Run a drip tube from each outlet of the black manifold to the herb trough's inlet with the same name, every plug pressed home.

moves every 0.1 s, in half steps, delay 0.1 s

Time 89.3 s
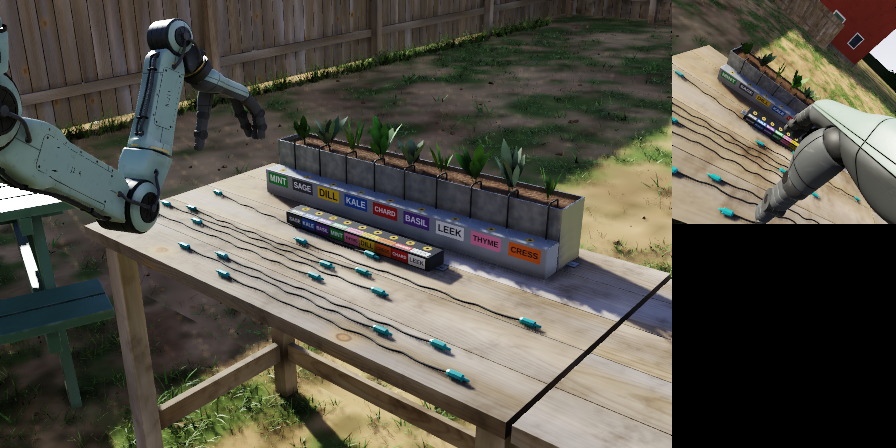C522 R437605651500600500575500566115t519487648i527625649m505626650r484626645e398616579

hold
B501500499
B503500495
B506500490
B509500484
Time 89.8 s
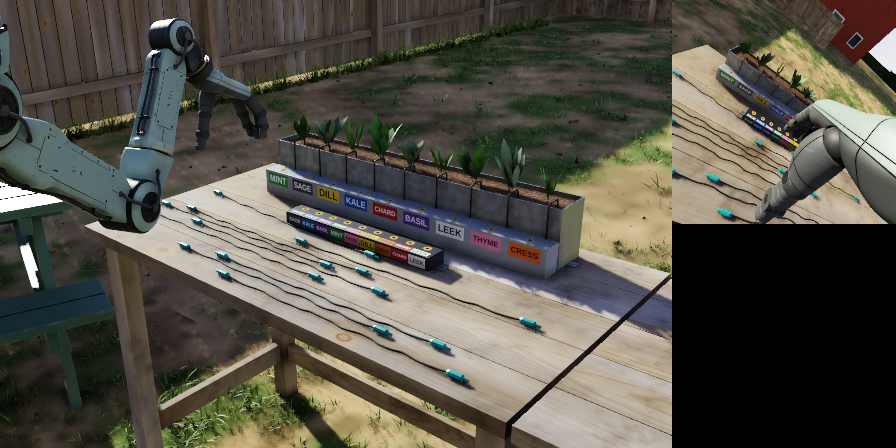C522 R439605650500600500576500565115t519487648i527625649m505626650r484626645e399616579

B512500480
B515500475
R503500499 B518500470
B521499466
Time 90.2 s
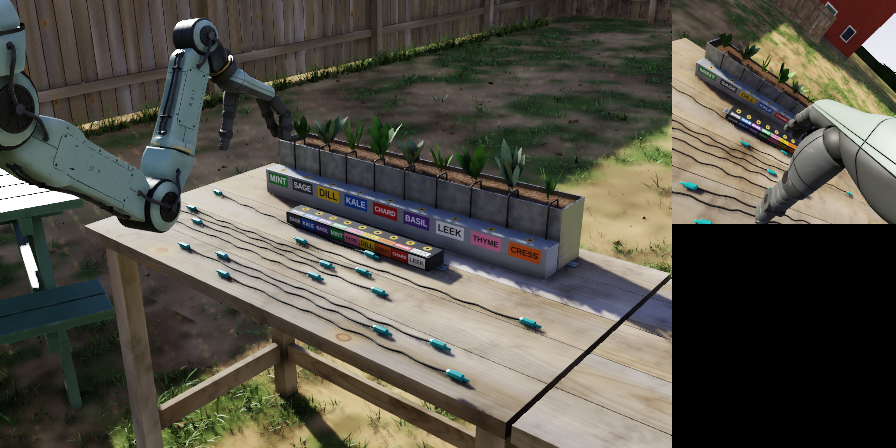C522 R454605648500600500580500560115t519487648i527625649m505626650r484626645e408616580

B523499462
B525499459
B528499455
R503500499 B530499450
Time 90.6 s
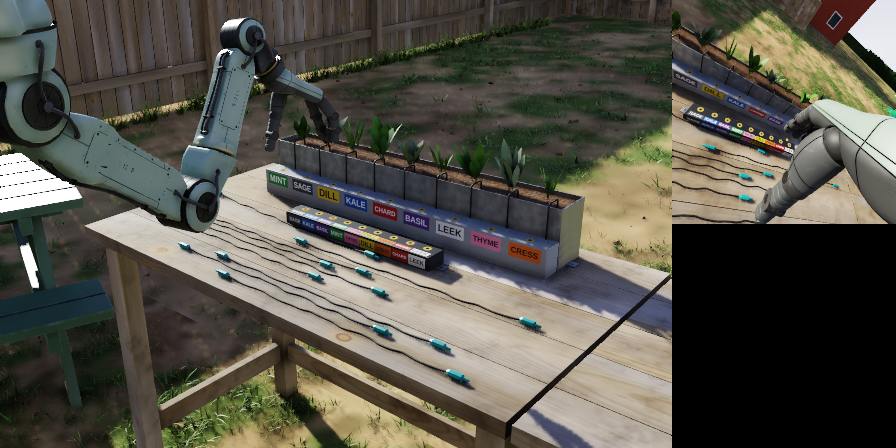C522 R481605641500600500587500550115t519487648i527625649m505626650r484626645e426616579

B532498447
B534498444
B536498443
B538498440
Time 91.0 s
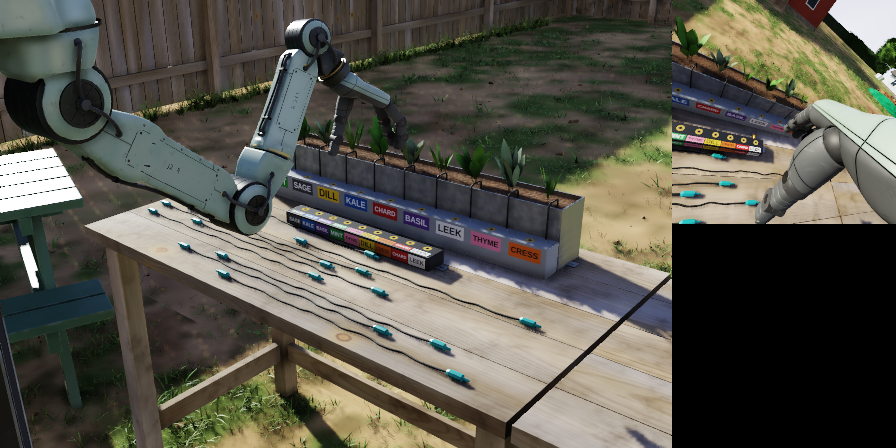C522 R516605626500600500594500535115t519487648i527625649m505626650r484626645e451616574

B539498437
B540497435
B540497433
B541497434
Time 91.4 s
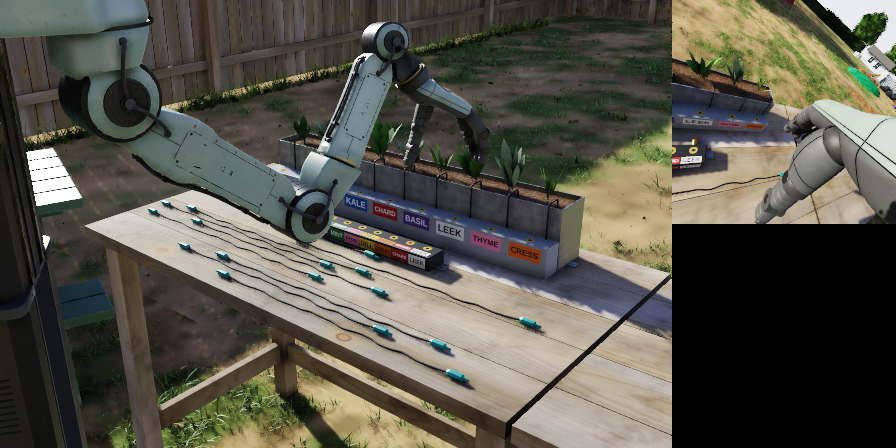C522 R554605601500600500599500515115t519487648i527625649m505626650r484626645e479616564

B542497434
B542497432
B542497432
B542497433
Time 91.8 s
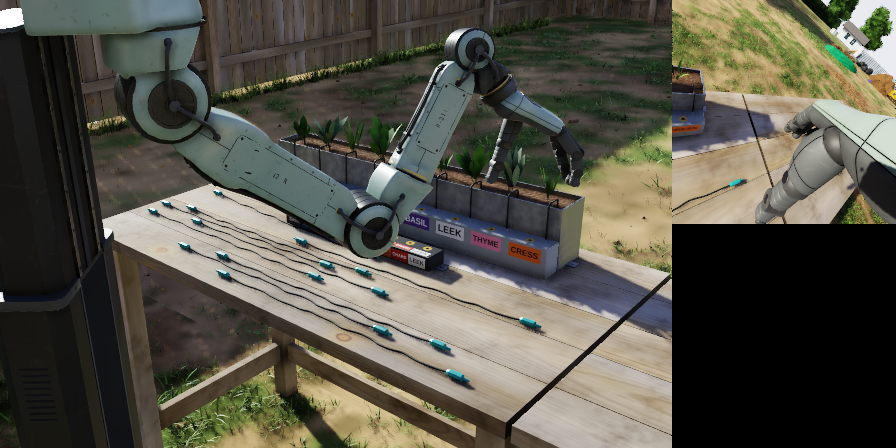C522 R588605567500600500600500494115t519487648i527625649m505626650r484626645e506616546

B541497433
B540497434
B540497436
B539497438
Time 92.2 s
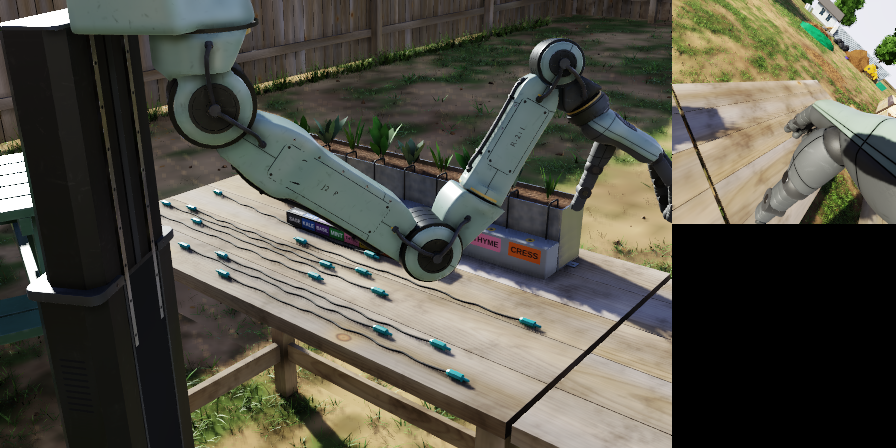C522 R611605531500600500597500475115t519487648i527625649m505626650r484626645e530616524

B537497440
B536497442
B535497445
B533498448
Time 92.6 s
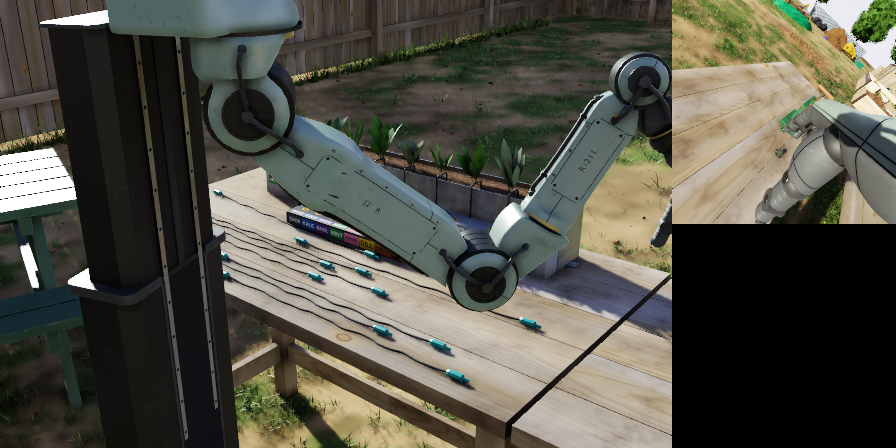C522 R628605486500600500589500455115t519487648i527625649m505626650r484626645e546616499

B531498452
B528498454
B526498458
R497498501 B524498463
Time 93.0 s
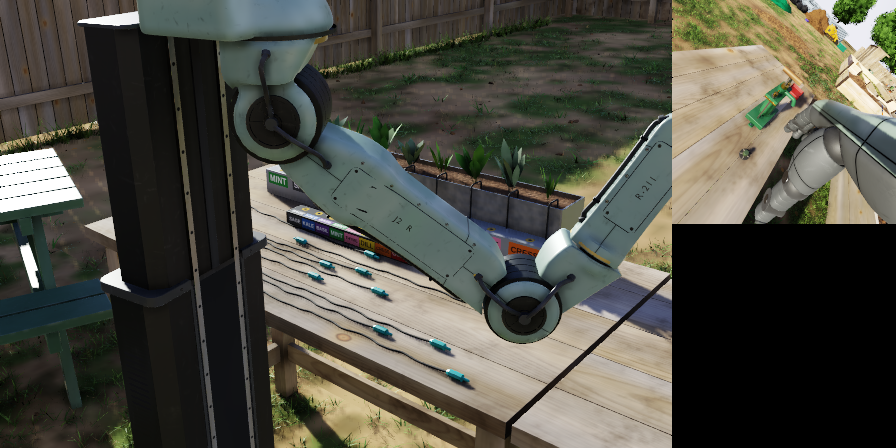C522 R635605451500600500581500441115t519487648i527625649m505626650r484626645e556616476

B522498468
B518499473
B515499477
R499498504 B513499480
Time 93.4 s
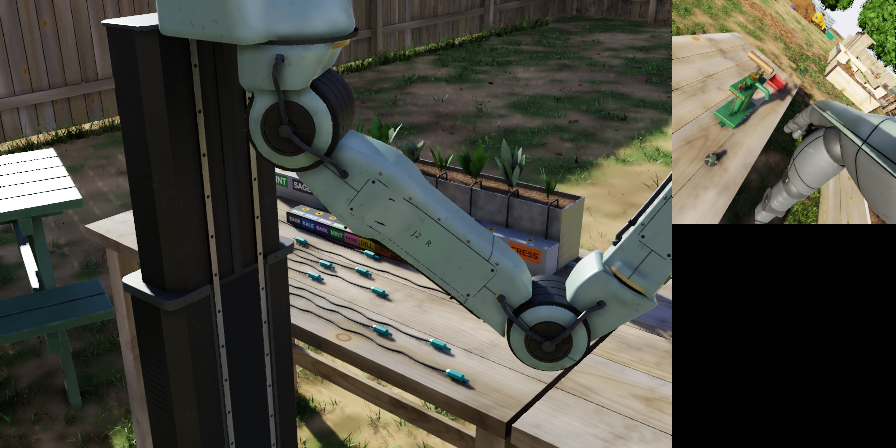C522 R637605428500600500575500433115t519487648i527625649m505626650r484626645e560616460

B511499484
R499500502 B507499488
B504499492
hold
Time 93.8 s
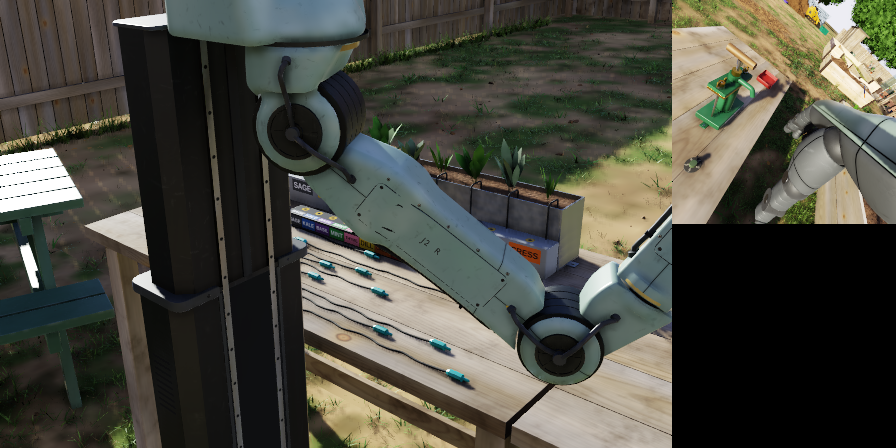C522 R637605418500600500572500430115t519487648i527625649m505626650r484626645e562616452

R499498504 B497499498
B492499498
B487499496
B482499494
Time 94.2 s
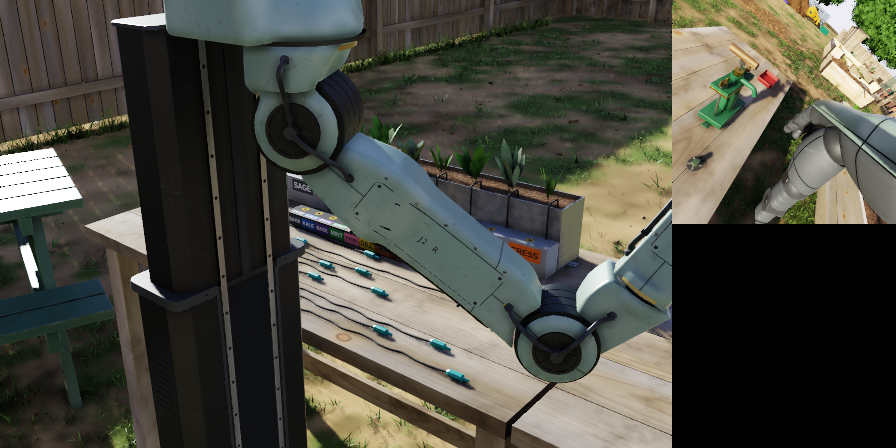C522 R636605420500600500572500431115t519487648i527625649m505626650r484626645e562616453

B477499493
B473500492
B469500490
B464500491
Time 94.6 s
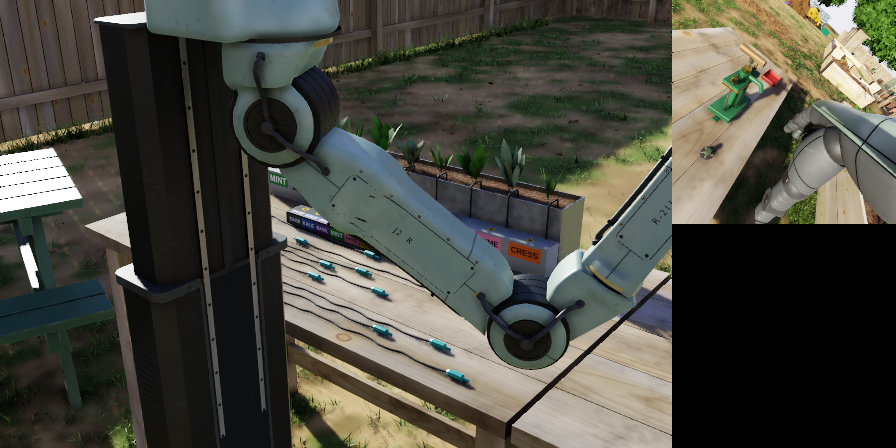C522 R628605429500600500572500431115t519487648i527625649m505626650r484626645e555616461

B460501491
B456501491
B453501493
B449501494
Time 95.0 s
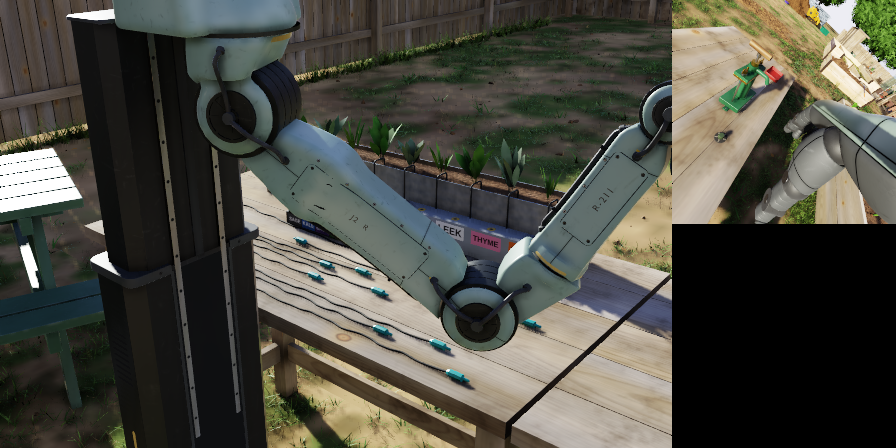C522 R614605441500600500572500431115t519487648i527625649m505626650r484626645e542616472

B446502494
B444502495
B442502498
B439502500
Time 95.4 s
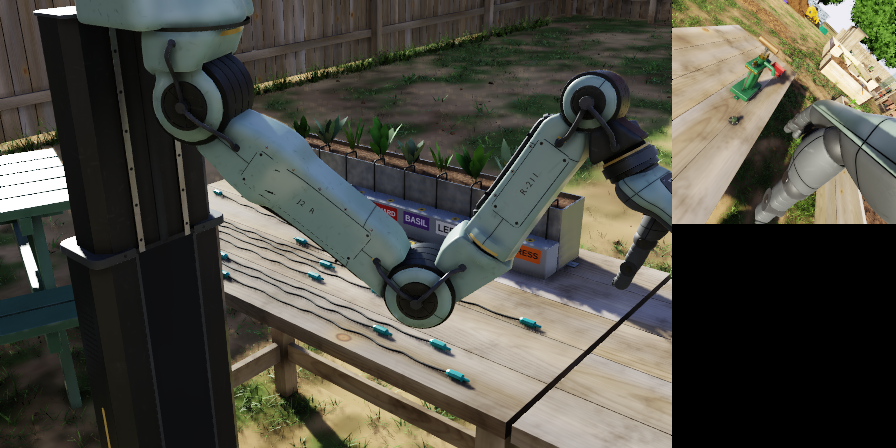C522 R596605457500600500572500430115t519487648i527625649m505626650r484626645e524616488

B437502500
B437501502
B436501503
B435501502
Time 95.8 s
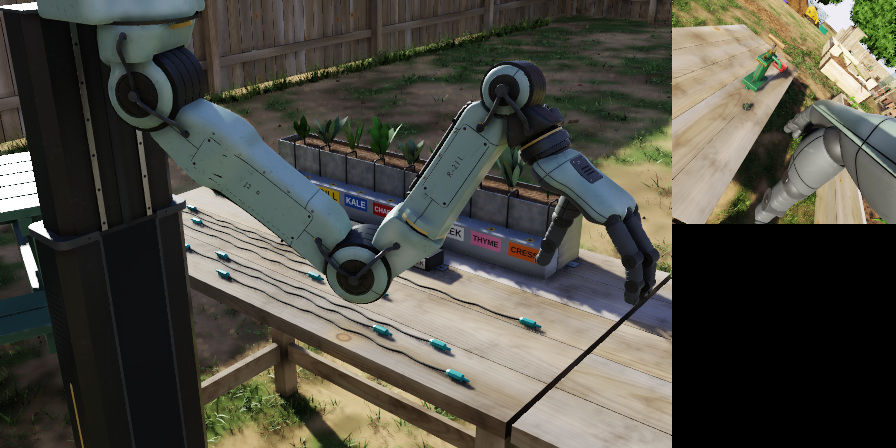C522 R576605476500600500572500430115t519487648i527625649m505626650r484626645e504616507

B435501502
B436501503
B436501503
B437501503
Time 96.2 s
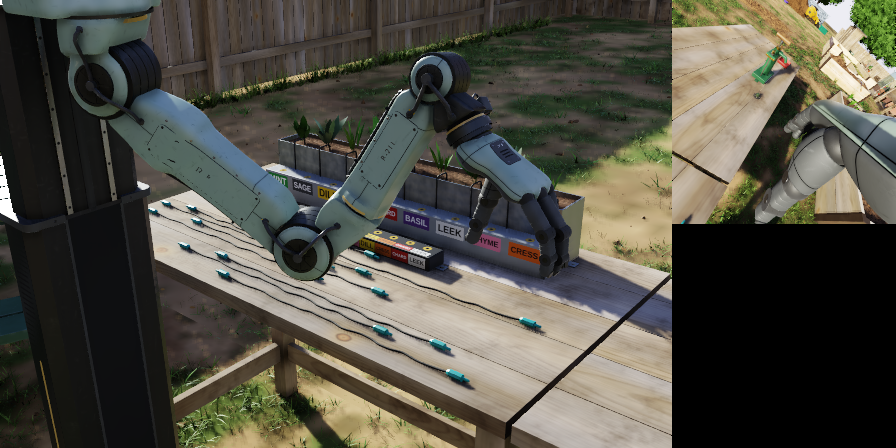C522 R555605496500600500571500430115t519487648i527625649m505626650r484626645e484616528

B439500503
B441500503
B443500501
B446500501
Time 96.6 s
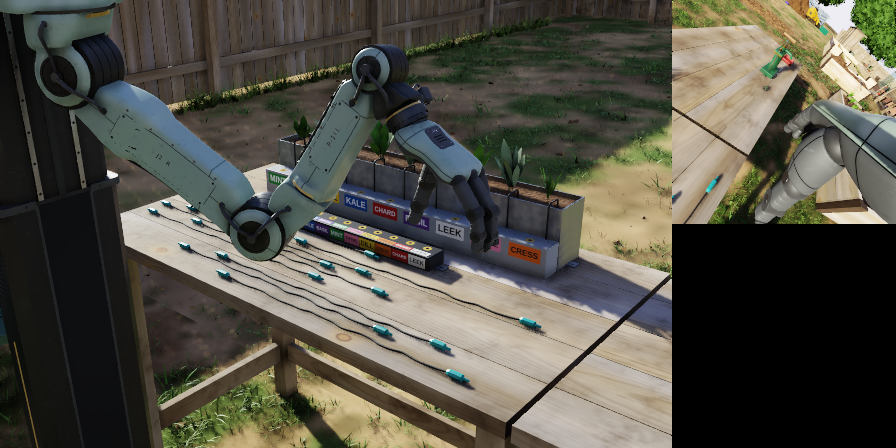C522 R536605516500600500572500430115t519487648i527625649m505626650r484626645e464616548

B449500501
B451500501
B455500500
B459500500
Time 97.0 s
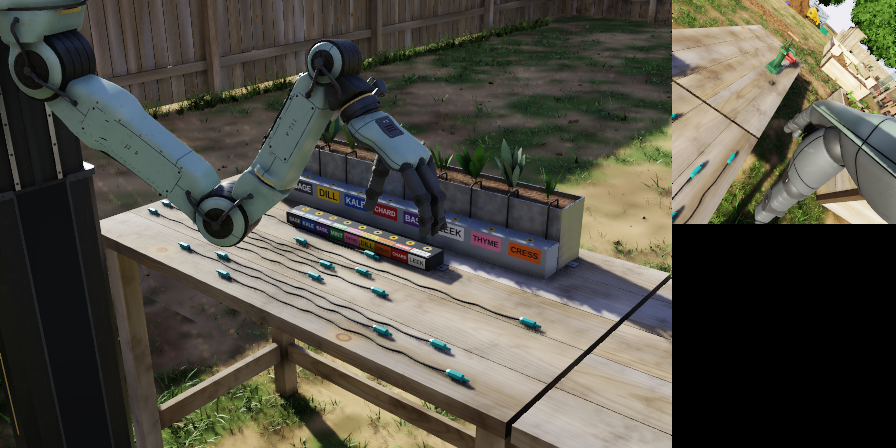C522 R520605533500600500572500431115t519487648i527625649m505626650r484626645e447616564

B463500500
B467500501
B471500501
B476500500
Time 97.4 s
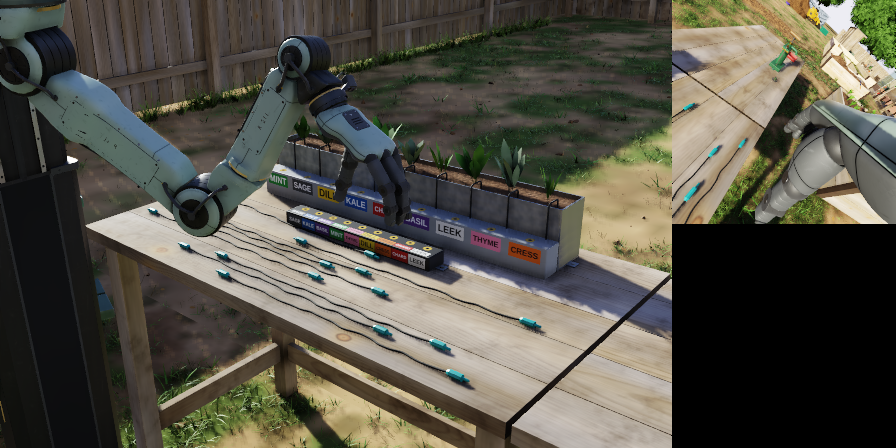C522 R508605544500600500572500431115t519487648i527625649m505626650r484626645e435616576

B481500500
B486500500
B491500500
B496500499
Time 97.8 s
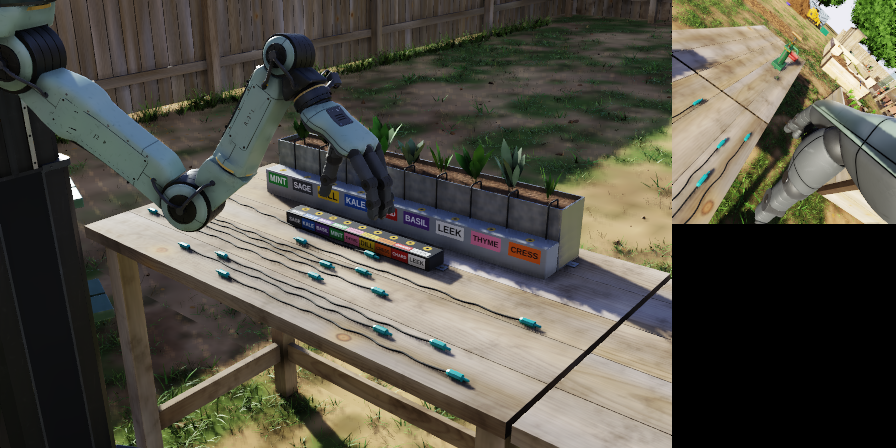C522 R503605550500600500572500431115t519487648i527625649m505626650r484626645e429616582

hold
hold
B500500500
Ri498500500m500489500r500496501
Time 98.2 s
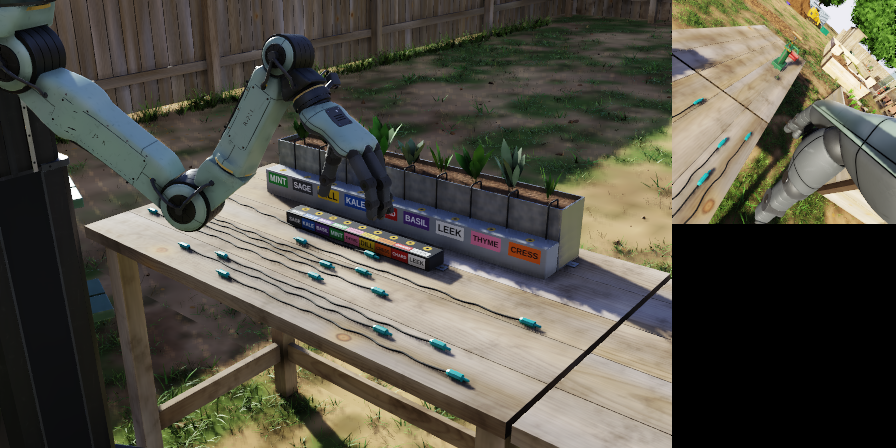C522 R503605550500600500572500431115t519487648i527625649m505626650r484626645e428616583

Ri496500500m500459491r499473498
Ri494500499m501435465r501433476
Ri494500499m503444447r503431446
Rm501472457r503458440
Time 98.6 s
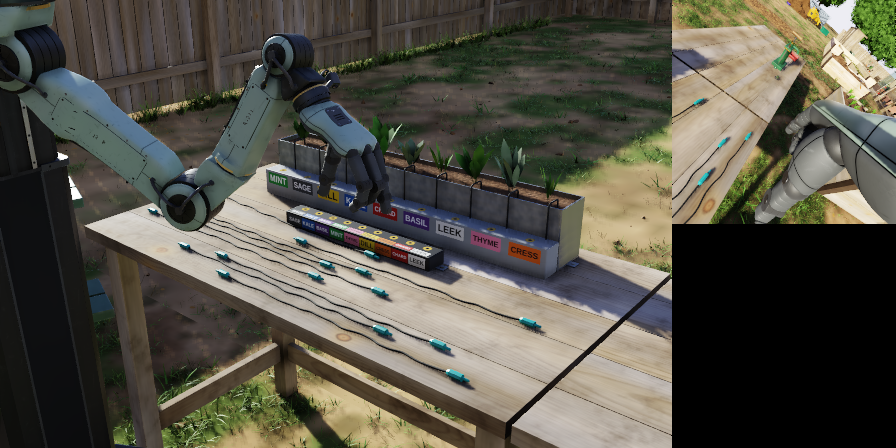C522 R502605550500600500572500431090t519487648i522624649m507568627r484573633e428616583

Rr502489461
Rm501498492r500501487
Rm500499494r500500496
hold
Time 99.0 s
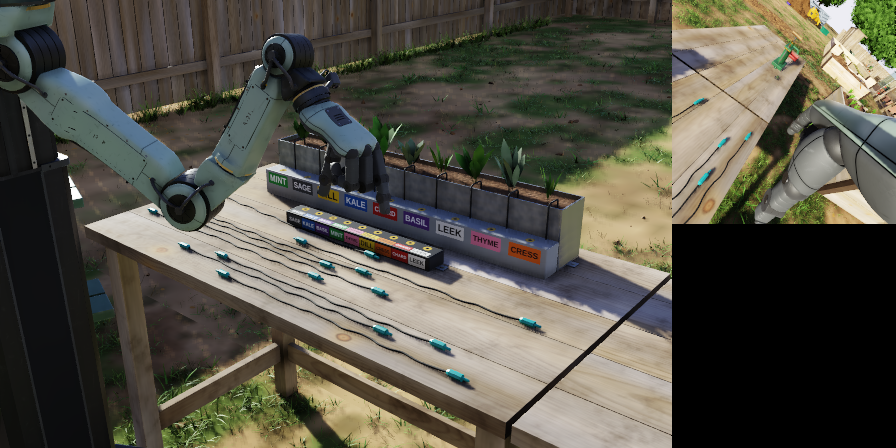C522 R502605550500600500572500431082t520487647i519625648m508552593r486549582e428616583

R500508500e500508500
R500522500e500524500
R500534500e500536500
R500536500e500538500
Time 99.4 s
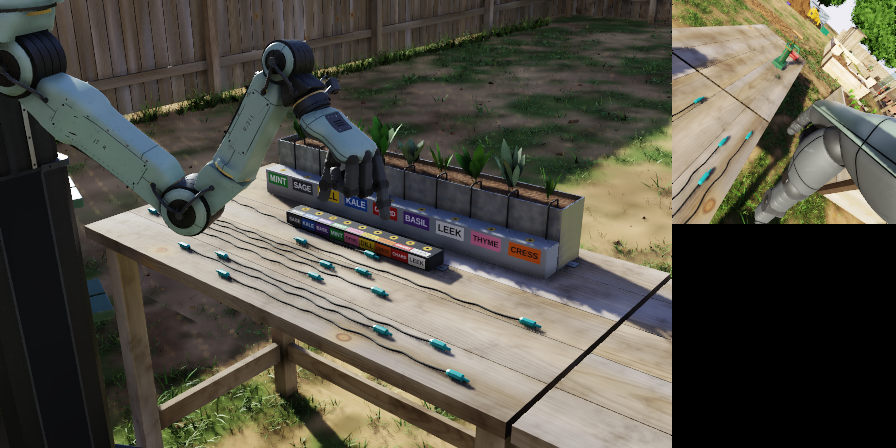C522 R502608550500600500572500431082t520487647i519625648m507552590r486548580e428618583

R500528500e500528500
Re500514500
hold
hold
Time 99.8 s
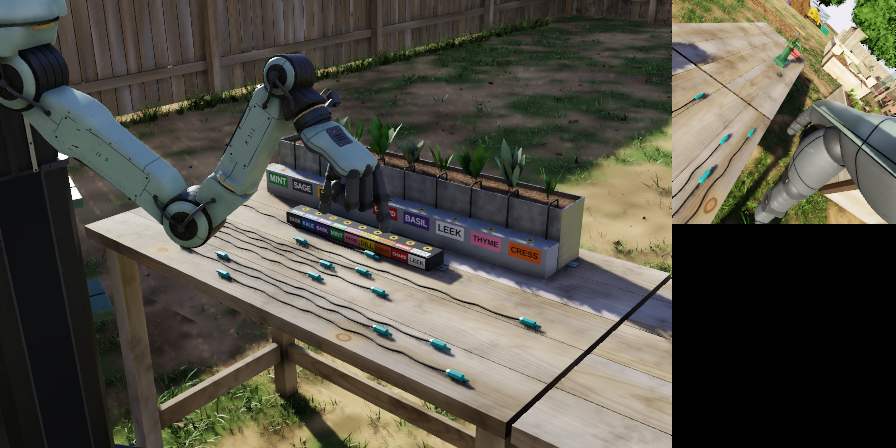C522 R503613550500600500572500431082t520487647i519625648m507552590r486548580e428624583

hold
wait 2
R498500518499494496500t500503501i500491502
R497502541497486491500t500506501i500487502
R496504572496476486500t500509501i500486501
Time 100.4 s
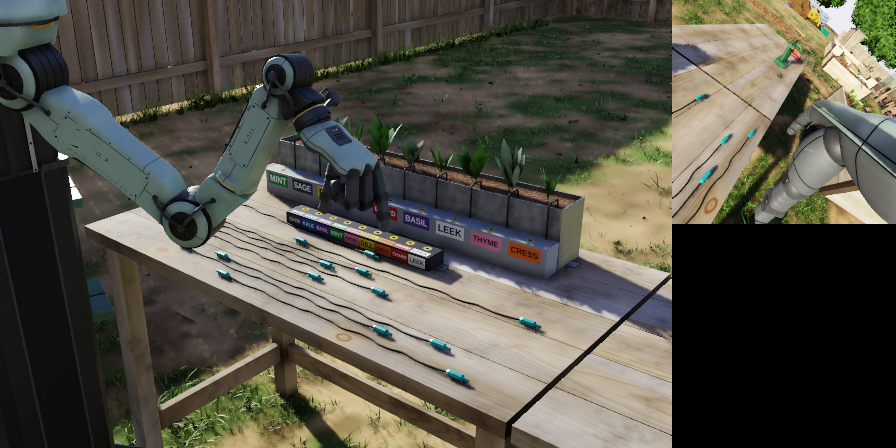C522 R502613551501600500573499432081t520488648i519623649m507552590r486548580e428625584

R494504599495468482500t500510500i500488500
R491508613497466482500t500510500i500490500
R488510616501466484500t500510500i500490494
R484512615503468484500t500511500i501490488
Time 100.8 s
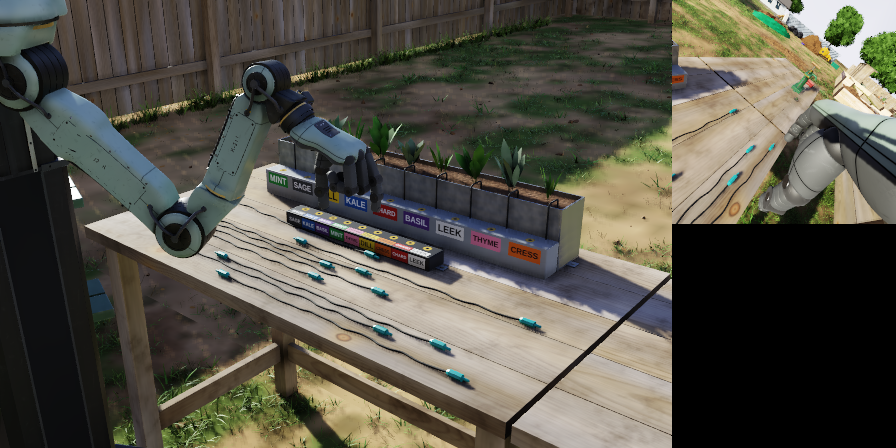C522 R502614572514599498586487450059t520500649i519605650m507552590r486548580e421634593

R482514616504468487500t500510497i502490484
R480516615506470489500t500510490i502491487
R476516614507472490500t501511483i501496492
R474516614507472490500t502509483i501497497
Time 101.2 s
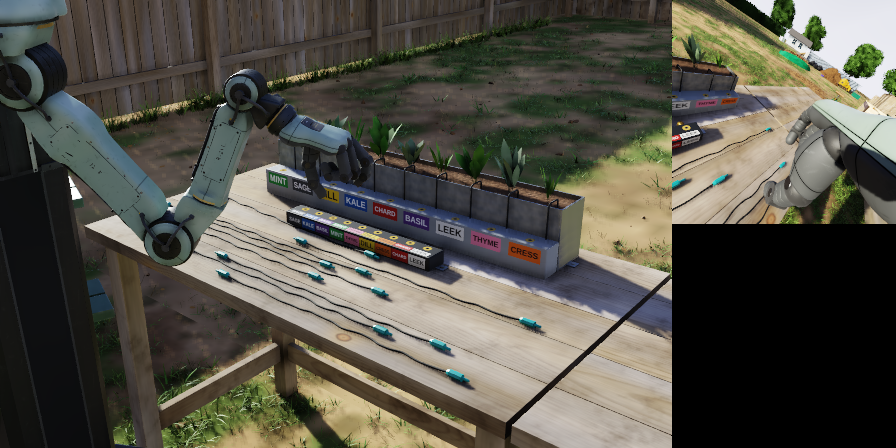C522 R498617598525597504593478471038t520514645i521590633m507552590r486548580e411643602

R470518612509472492500t502509490i501497500
R468518612508474494500t501504496
R466520611508474494500t500502499i500498500
R463520610509474497500t500501500
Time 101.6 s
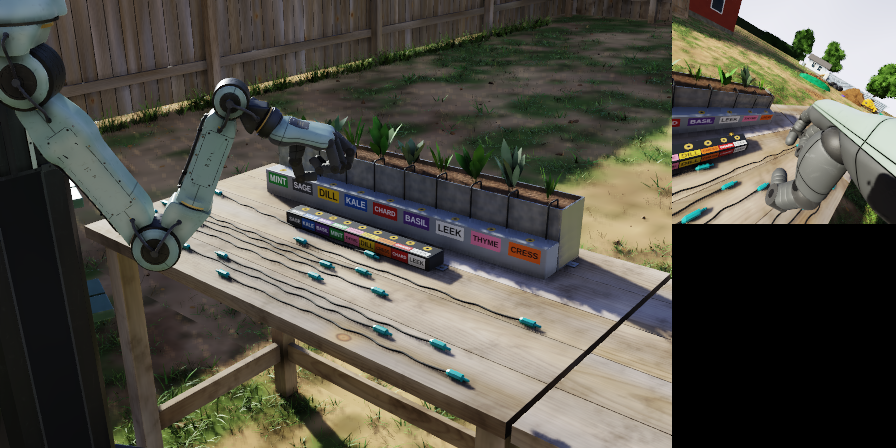C522 R493620620529595513595473488026t522525629i523586631m507552590r486548580e402649610

R461520609509476499500t500502500
R459522607509476499500i500498500r500500499
R458524606511476499500i500499500
R456524605510476501500i500501500
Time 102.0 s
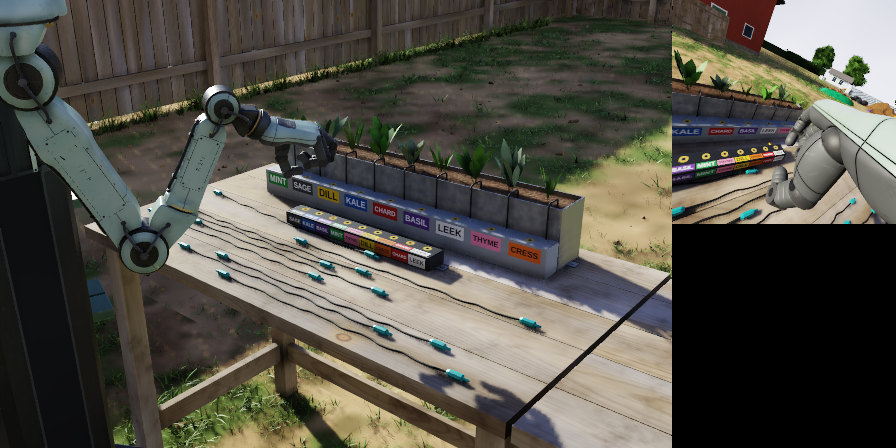C522 R483625648528593525595470506022t522527629i522585630m507552590r486548580e392653616

R454526605508478501500i500501500
R452526602510478503500
R451526602509478505500
R449528599507478504500
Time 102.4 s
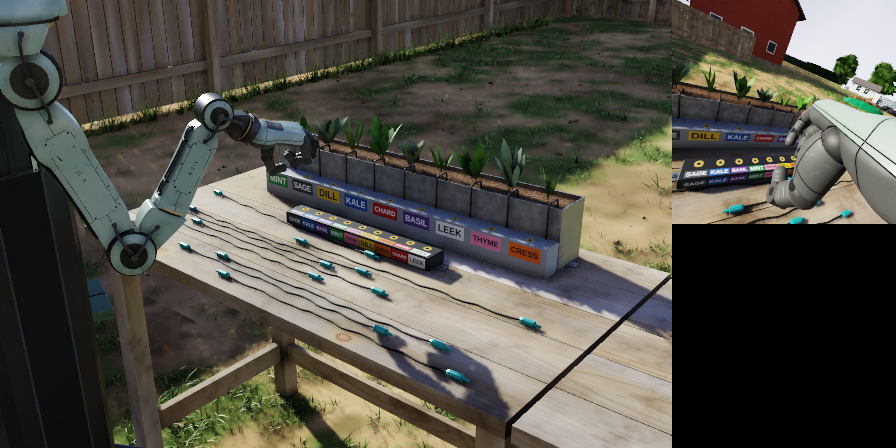C522 R472630672522591535593470521022t522528629i522585630m507552590r486548579e384656620

R447530599507478504500
R445530598506478506500
R444532597506478508500
R442532595506478508500
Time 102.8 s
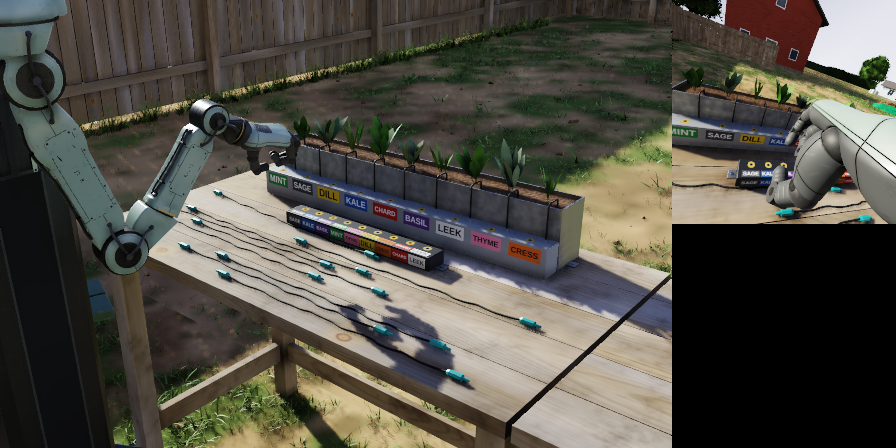C522 R461636692513590541590472533022t522528629i522585630m507552590r486548579e378657623

R440532594506478508500
R438534594505478510500
R438536594503480511500
R437536591503480511500
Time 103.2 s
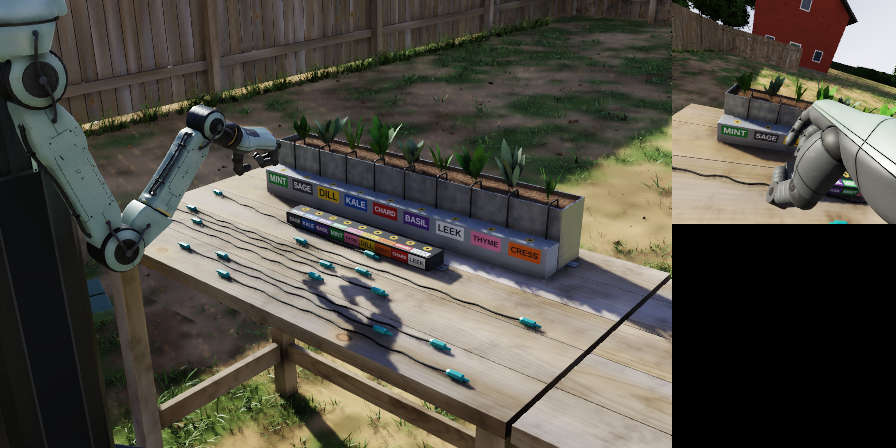C522 R445644716498589546584477549022t522528629i522585630m507552590r486548579e375657627

R435536591503478511500
R434538588501478511500
R435540586500478513500
R433542586498478514500
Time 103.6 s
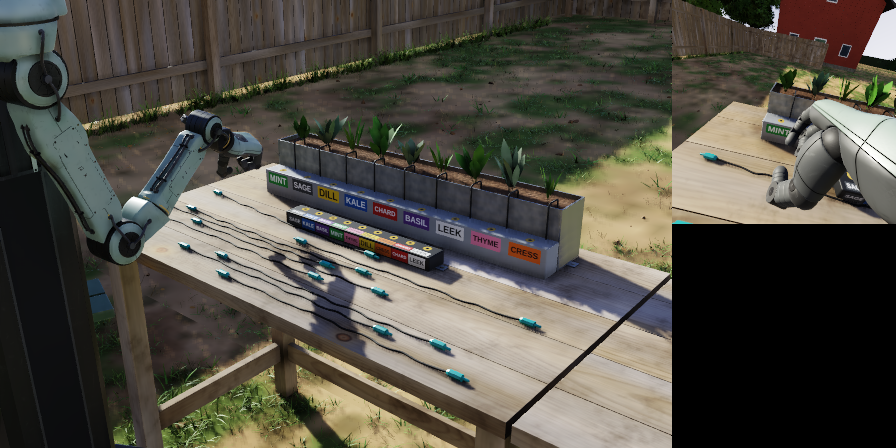C522 R430653737484588544577483562022t522528629i522585630m507552590r486548579e374656633

R431544585496478513500
R431546583496478513500
R435546578496480513500
R444550562494484511500
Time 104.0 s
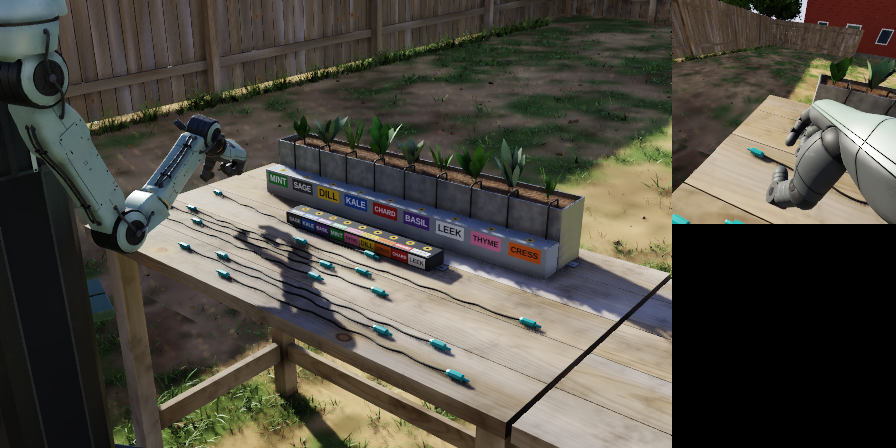C522 R414663755467587537566493574022t522528629i522585630m507552590r486548579e374653642

R458550547495488509500
R474540527498492506500
R490528511
R497514503
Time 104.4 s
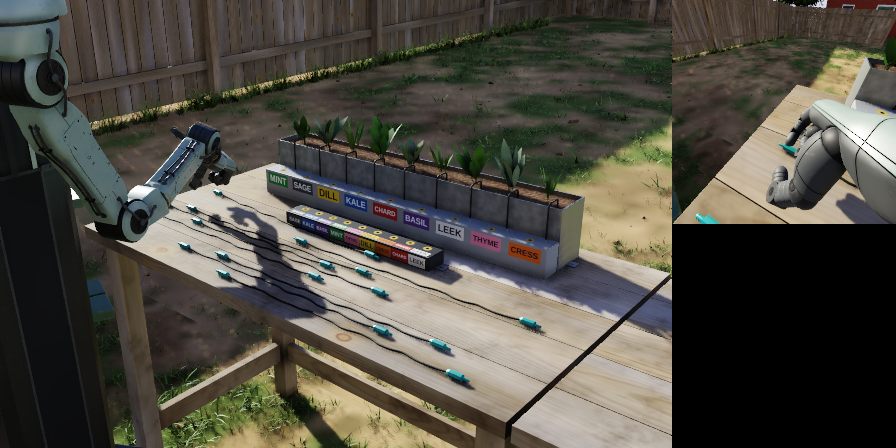C522 R403673766458586530558500581022t522528629i522585630m507552590r486548579e374650648

R500504500
hold
hold
hold
R515498500500508500500
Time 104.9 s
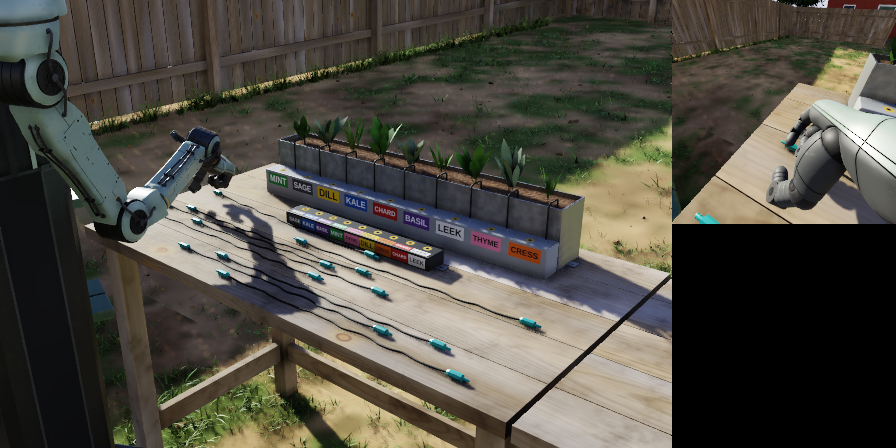C522 R403675766458586530559500581022t522528629i522585630m507552590r486548579e374650648

R527498502500518500500
R541496505500528500500
R549498505500532500500
R544498506501528498500
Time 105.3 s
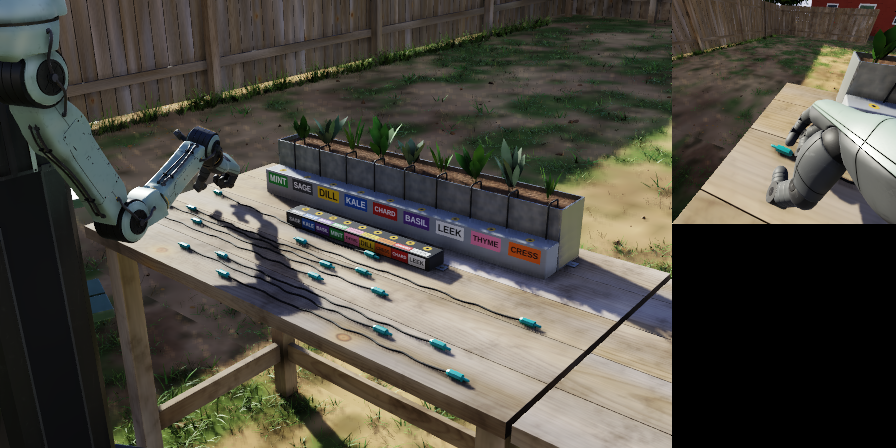C522 R408674767462585535568500573022t522528629i522585630m507552590r486548579e374650648

R532498504501522498500
R516498503500512500500
hold
hold
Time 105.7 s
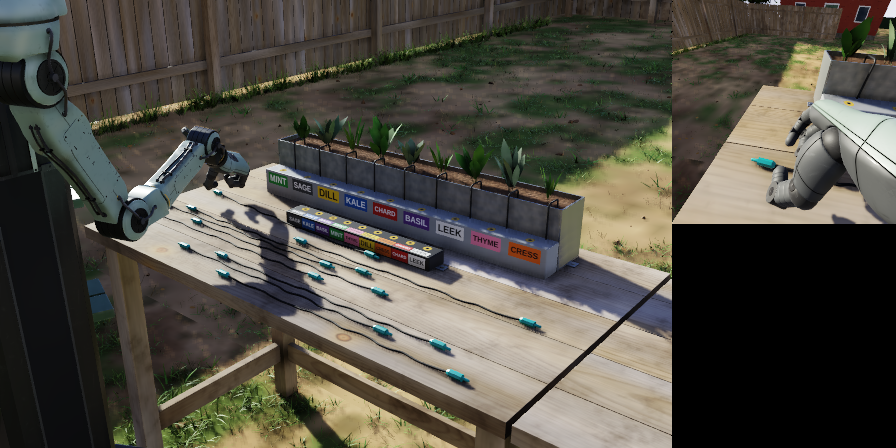C522 R416674768468585541579500561022t522528629i522585630m507552590r486548579e374650649

hold
R487528515t500504500i500496500
R476556530t500505500i500495500
R479552527i501495500
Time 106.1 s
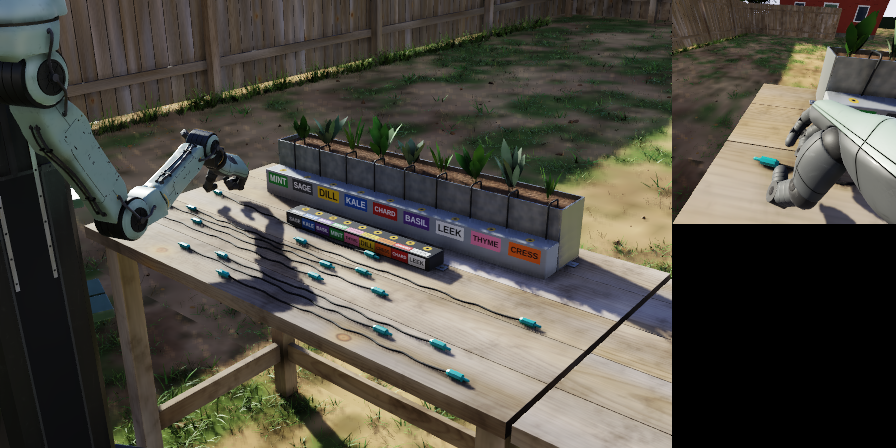C522 R414678771468585541579500561019t522529629i523583630m508552590r486548579e374650650

R486534517i501495500
R494518506t500501500i501495500
R496510499t499501500i500495500
Rt499502500i500495500
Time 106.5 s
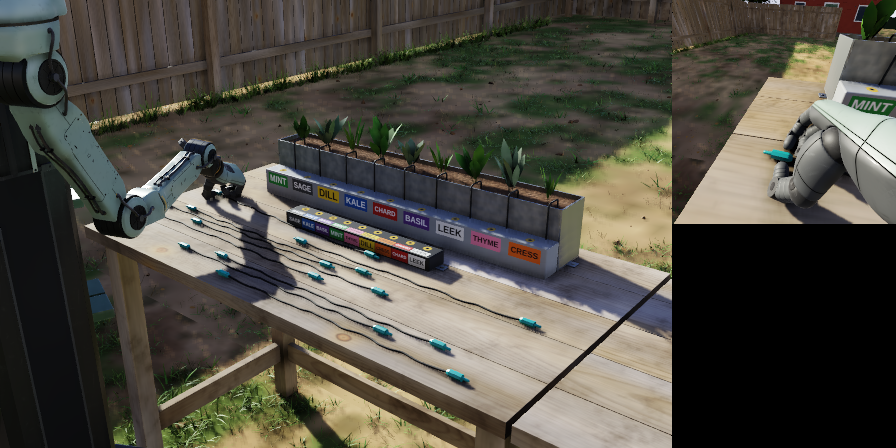C522 R412684774468585541579500561012t523533628i524577631m508552590r486548579e373649651

Rt499503500i500495500
Rt499504501i500495500
R498508499t499504501i500495500
R498506499t499504500i500495500
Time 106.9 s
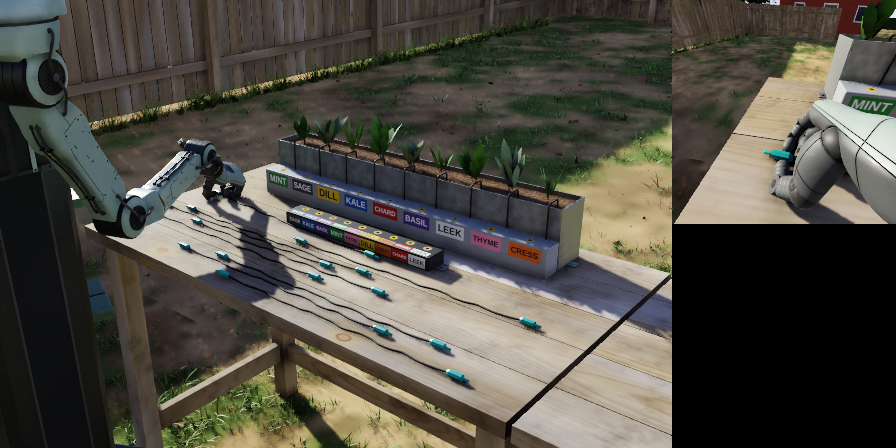C522 R412684774469585542579500561006t523536628i524571631m508552590r486548579e373649651

Rt499504500i501495500
Ri501495500
Rt499500500i500498499
Rt500504498i501495497m500500497r500501498
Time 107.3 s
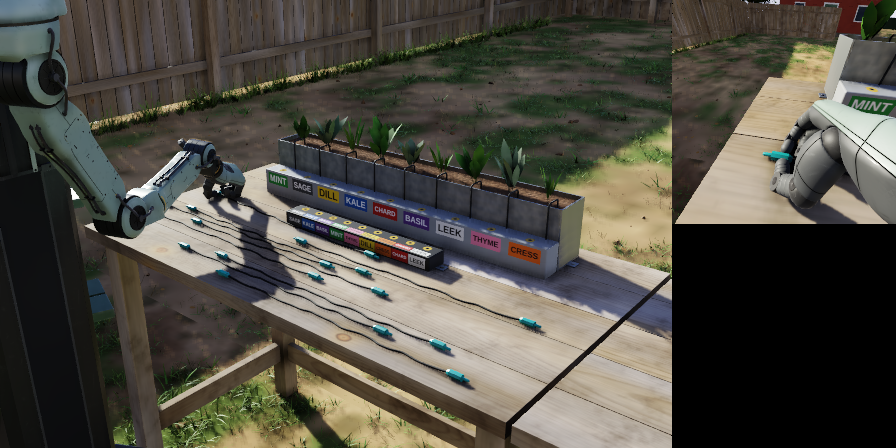C522 R412684774468585541579500561002t523539629i525567631m508552590r486548579e373649651

R498506499t500509496i501492494m500500496r500500496
R498504499t501512494i502489493
R500500500t502518491i504484490m500500496r500500497
R500494500t502519491i504484490m500500496r500500497
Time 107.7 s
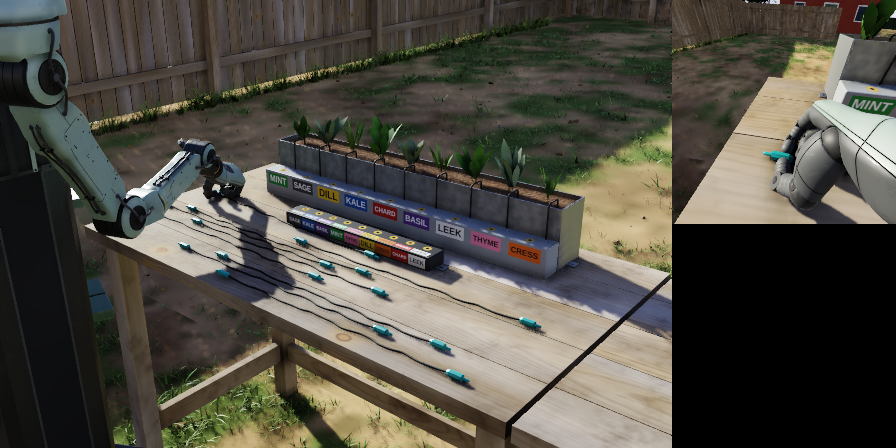C522 R411684774468585541579500561000t523539628i525566629m508552586r486548576e373649651

R498480499t501517492i503485492r500500497
R497464497502498501500t500513495i502488495m500500496r500501497
R494442486507494504500t500509496i502491496r500501497
R491420474513488511500m501500496r500501497
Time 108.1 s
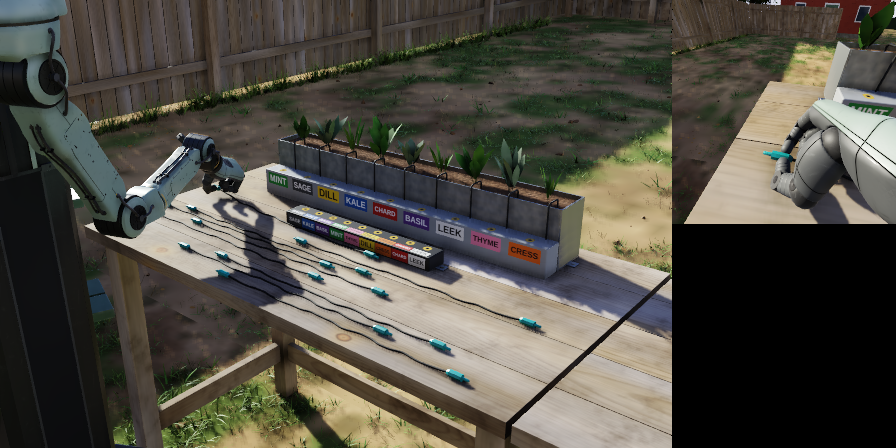C522 R411680774468585541579500561000t523540628i525566630m508552582r486549572e373649651

R485402462520482517500t501511495i502490495m501500497r500501497
R480388452525476521500t502513494i502488493m500501497
R477384442529472520500t502515493i502486492r500501498
R473382439533468515500t502517491i502485490m500502499r500502499
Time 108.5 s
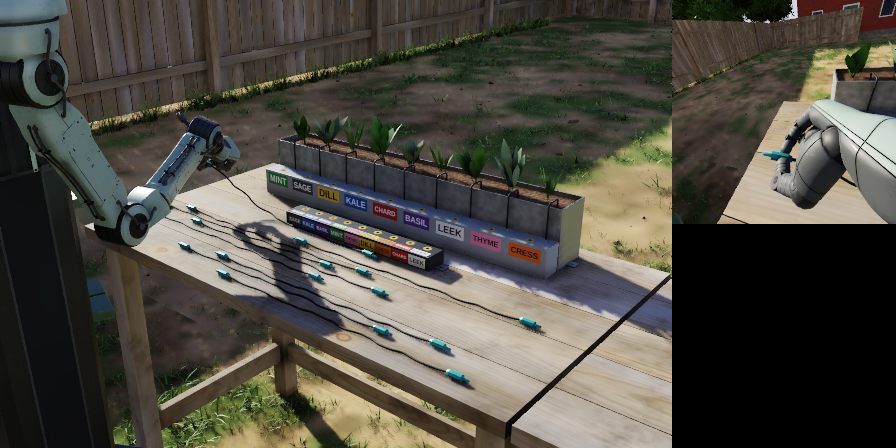C522 R407655764451572549569498572000t523540629i526566631m508553577r486550568e375651645

R472384436534466511500t502519490i502483489m500501499
R471386432535466509500t503521488i503481487
R471388428537466503500i503481487
R471390426536466499500
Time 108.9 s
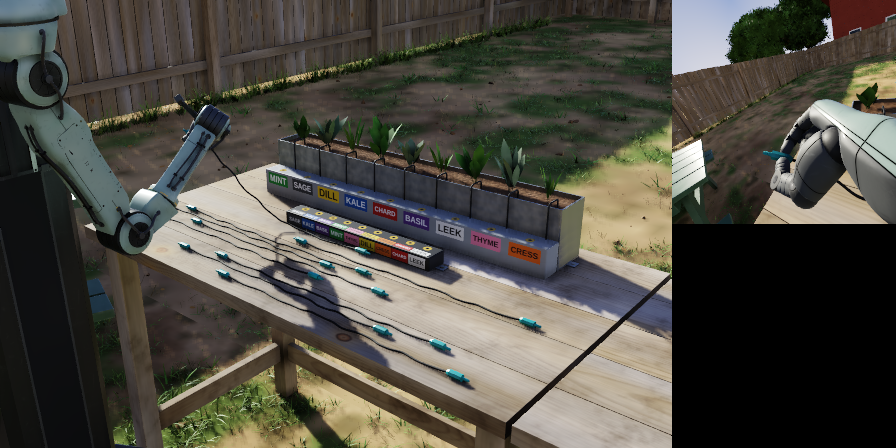C522 R400629750435556552551481584001t523540628i525566630m508554576r486552568e378653638

R473394420537468497500
R477398415539470496500
R484402407540472492500
R490406400542474488500
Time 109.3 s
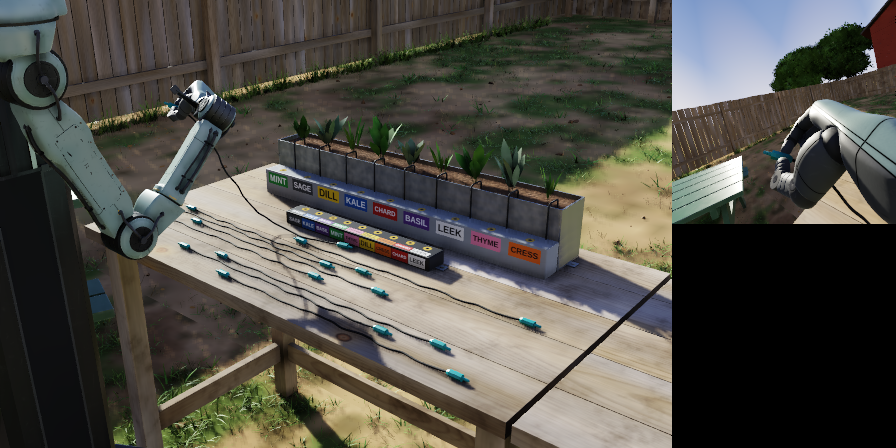C522 R394605732426544551530454584001t523540628i525566630m508554576r486552568e381654634

R493408397543476484500
R496408396542480482500
R496410394542482480500
R496410394545482479500
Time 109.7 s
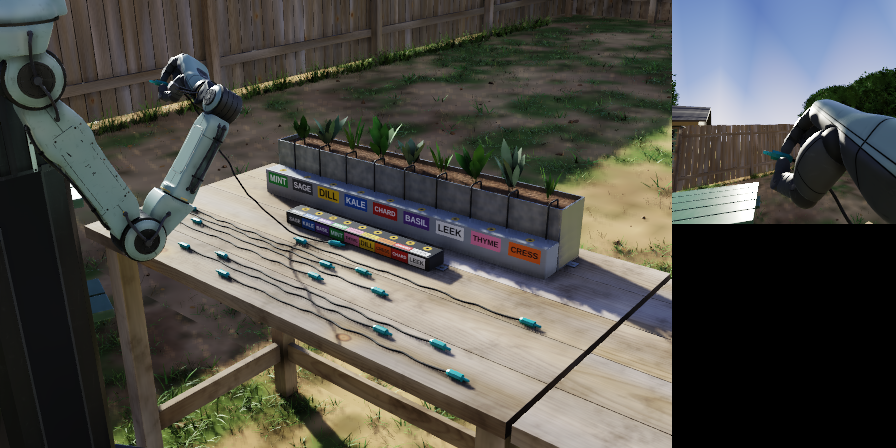C522 R392587712424539552513430571001t523540628i525566630m508554576r486552568e387653630

R498408394548484475500
R502408396546488475500
R511416399543496476500
R527428404541506475500
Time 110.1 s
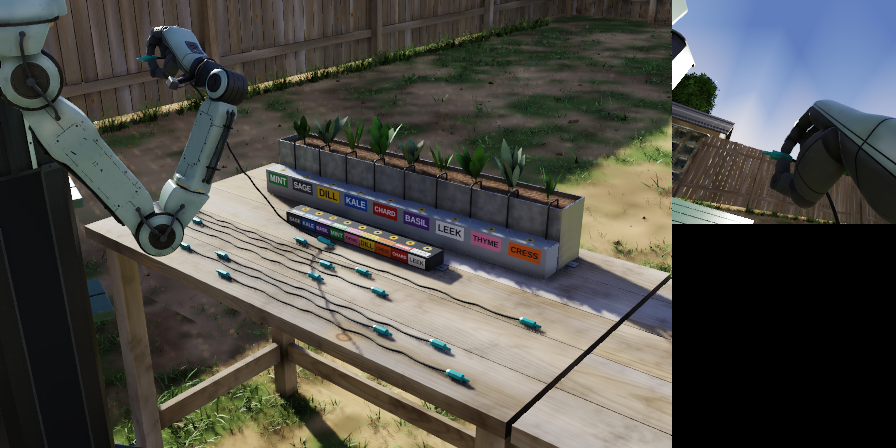C522 R392565686427534559489409539001t523540628i525566630m508554576r486552568e398648627

R555450415534520479500
R581472425526534483500
R600488436520544483500
R614498444516552484500
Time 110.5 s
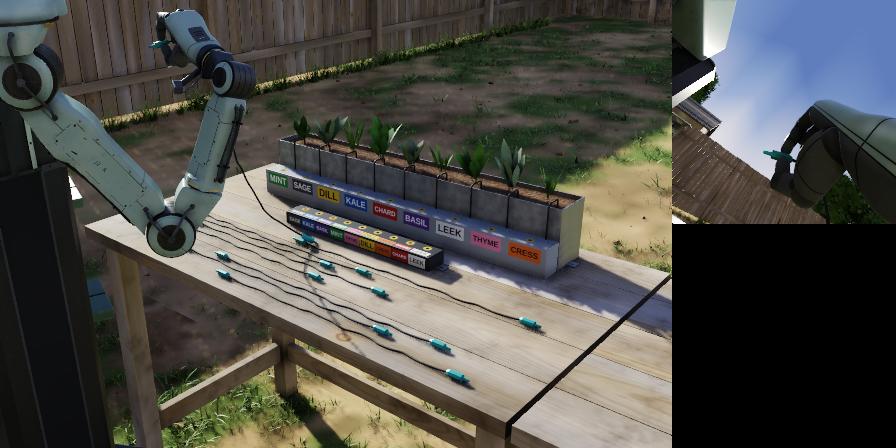C522 R407555669447529579479404521001t523540628i525566630m508554576r486552568e409644616

R622506455513554485500
R625512463511554487500
R626514467507554485500
R626518469505554485500
